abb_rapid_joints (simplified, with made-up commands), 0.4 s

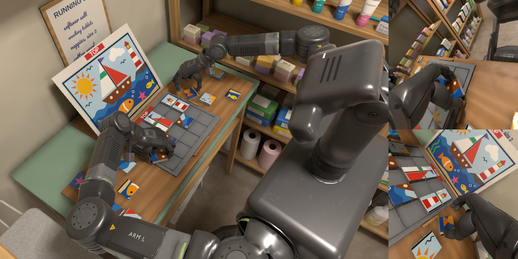R joints 78 56 -90 84 88 -41 -6, 556 -290 69, 0 0 -100, 84 55 0, 60, tips 15 10 125, 24 85 126, 6 84 126, -10 40 66, -22 39 59. L joints 72 20 -84 72 111 -74 -80, 440 7 46, -1 -2 -100, 56 83 -2, 52, tips 15 -12 125, 24 -79 125, 6 -80 126, -9 -41 66, -21 -39 60. Torso joints 345. Base. Camera 17 349 911, 37 -47 -80, -78 -63 1
T_ROB_R: MoveAbsJ [77.5,56.2,-90.4,84.4,87.6,-41.3,-6.4], v10, fine, tool0;
T_ROB_R: g_MoveTo 59.7;
T_ROB_R: Set_thumb [14.9,9.6,124.5];
T_ROB_R: Set_index [23.8,84.6,125.7];
T_ROB_R: Set_middle [6.1,84.1,125.5];
T_ROB_R: Set_ring [-9.6,39.9,66.0];
T_ROB_R: Set_little [-21.7,39.4,59.1];
T_ROB_L: MoveAbsJ [71.9,19.8,-84.2,71.9,111.3,-74.1,-79.8], v10, fine, tool0;
T_ROB_L: g_MoveTo 52.4;
T_ROB_L: Set_thumb [15.3,-12.1,124.9];
T_ROB_L: Set_index [23.9,-79.2,125.3];
T_ROB_L: Set_middle [6.4,-79.8,125.6];
T_ROB_L: Set_ring [-9.5,-40.6,65.8];
T_ROB_L: Set_little [-21.4,-39.4,59.5];
Set_torso [345.1];
Set_base [0.0,0.0,0.0];

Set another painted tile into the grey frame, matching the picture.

T_ROB_R: MoveAbsJ [74.0,53.1,-83.7,73.1,106.5,-50.3,-41.8], v150, fine, tool0;
T_ROB_R: g_MoveTo 59.6;
T_ROB_R: Set_thumb [14.9,9.4,124.5];
T_ROB_R: Set_index [23.8,85.1,125.7];
T_ROB_R: Set_middle [6.1,84.3,125.6];
T_ROB_R: Set_ring [-9.5,39.8,65.6];
T_ROB_R: Set_little [-21.4,39.4,58.7];
T_ROB_L: MoveAbsJ [72.1,20.0,-84.1,72.3,111.2,-74.2,-79.4], v10, fine, tool0;
T_ROB_L: g_MoveTo 35.2;
T_ROB_L: Set_thumb [15.3,-14.7,123.9];
T_ROB_L: Set_index [23.0,-76.5,125.4];
T_ROB_L: Set_middle [6.3,-75.8,125.9];
T_ROB_L: Set_ring [-9.5,-40.6,65.9];
T_ROB_L: Set_little [-21.3,-39.5,59.6];
Set_base [-0.1,-0.1,0.0];
